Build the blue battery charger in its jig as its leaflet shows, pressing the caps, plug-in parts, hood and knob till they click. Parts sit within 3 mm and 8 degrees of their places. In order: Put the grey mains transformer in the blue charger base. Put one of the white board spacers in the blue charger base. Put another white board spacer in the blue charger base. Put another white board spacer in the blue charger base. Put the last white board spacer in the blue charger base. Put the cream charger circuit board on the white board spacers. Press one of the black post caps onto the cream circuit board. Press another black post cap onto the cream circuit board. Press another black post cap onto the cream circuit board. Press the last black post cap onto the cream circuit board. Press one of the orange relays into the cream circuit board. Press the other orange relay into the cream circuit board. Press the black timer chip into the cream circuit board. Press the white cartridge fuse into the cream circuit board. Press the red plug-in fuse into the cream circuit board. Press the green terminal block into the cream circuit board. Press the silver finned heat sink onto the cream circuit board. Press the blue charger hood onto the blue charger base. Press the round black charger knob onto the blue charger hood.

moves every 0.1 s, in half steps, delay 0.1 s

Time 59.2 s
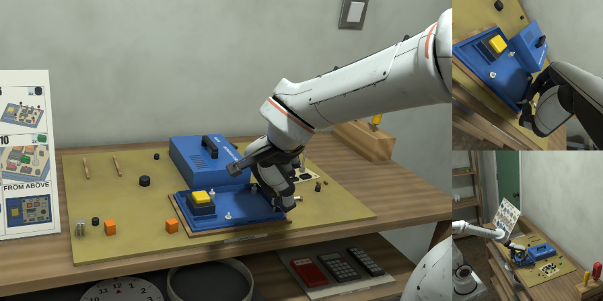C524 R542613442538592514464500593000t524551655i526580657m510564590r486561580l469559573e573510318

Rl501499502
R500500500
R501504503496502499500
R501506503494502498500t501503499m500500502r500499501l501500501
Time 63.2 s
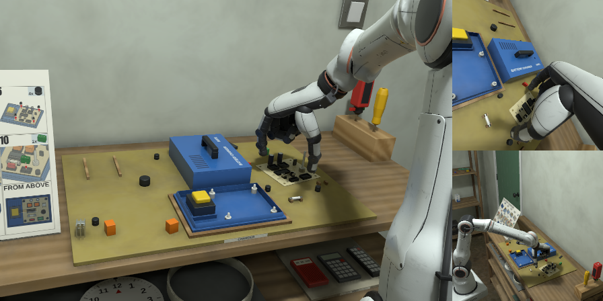C524 R551603483508599509416502554071t521503677i521629678m509562606r486557594l470555585e567512364

R513492546493480506500
R510494542492482503500
R508494540492484503500
R508494540494486504500
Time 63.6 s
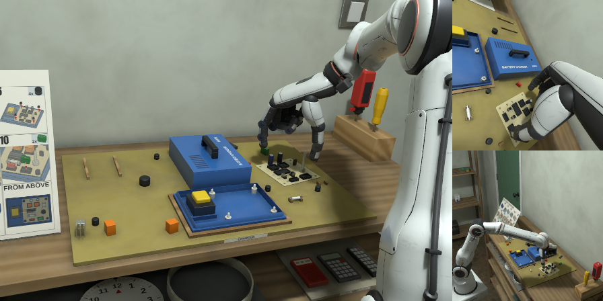C524 R553602492503600504409501541071t521503677i521629678m509562606r486557594l470555585e569519380

R510494536496488505500
R506496528497490503500
R505498521497492501500
R502500516497494501500
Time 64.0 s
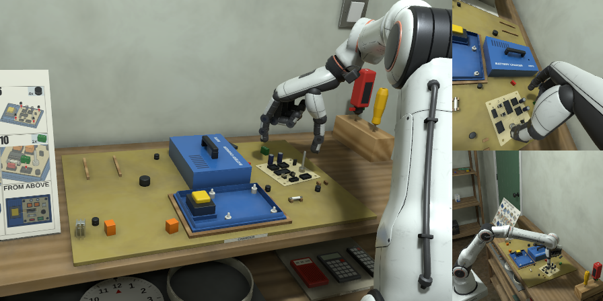C524 R554601498501600501406500534071t521503677i521629678m509562606r486557594l470555585e572526390

R503500514497494501500
R503500510
hold
hold
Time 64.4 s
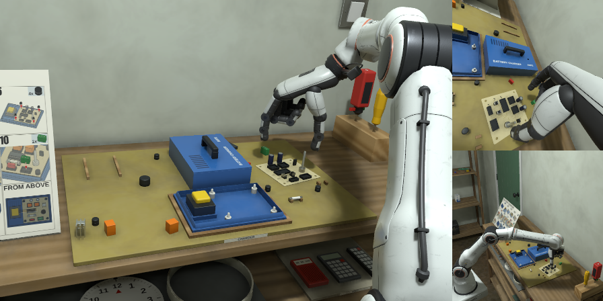C524 R554602501500600499405500531071t521503677i521629678m509562606r486557594l470555585e572529394

hold
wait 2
R499496497
hold
R499496497
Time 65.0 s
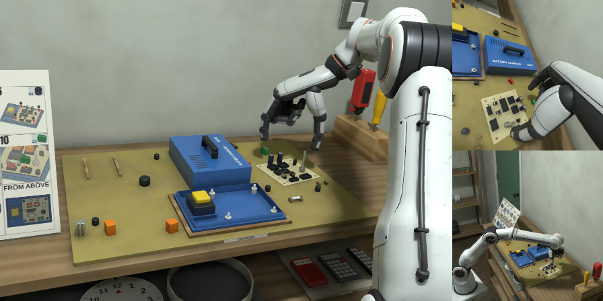C524 R554601501500600500405500531071t521503677i521629678m509562606r486557594l470555585e572529394

hold
hold
R500512496
R500526496500502500500
R500536496
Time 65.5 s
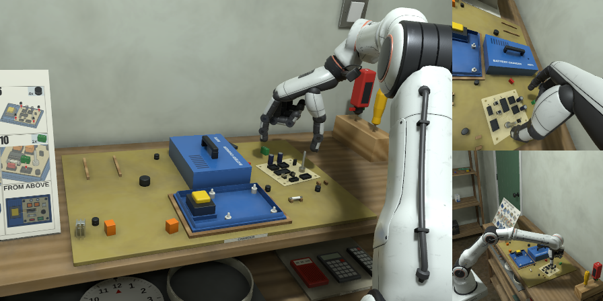C524 R554604501500600499405501531071t521503677i521629678m509562606r486557594l470555585e572529394

R500536496
R500534496
R501526498502502501500
R501520498
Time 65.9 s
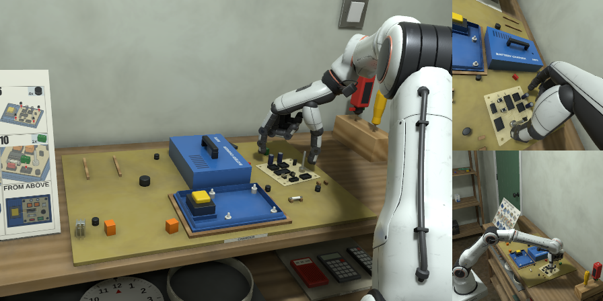C524 R554613501500600500405500532071t521503677i521629678m509562606r486557594l470555585e572529395

R501514498
hold
hold
hold
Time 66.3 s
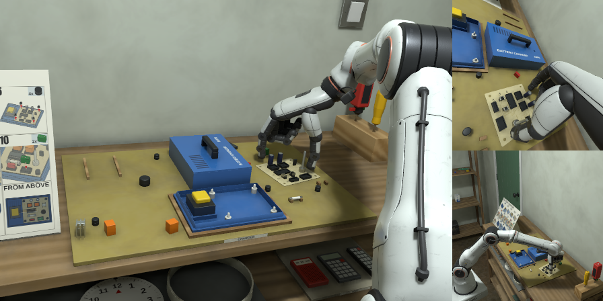C524 R554614501500600500405500532070t521504677i521628678m509562606r486557594l470555585e572529395

hold
Rt500502500i500498500
Rt500504500i500496500
Rt500504500
Rt500504500i500496500
Rt500504500i500496500
Rt500504500i500496500
Rt500504500i500496500
Rt500504500i500496500
Rt500501500i500499500
Rt500507500i500493500m500500498r500500498l500500498
Rt501515500i501486500m500499495r500500496l501500496
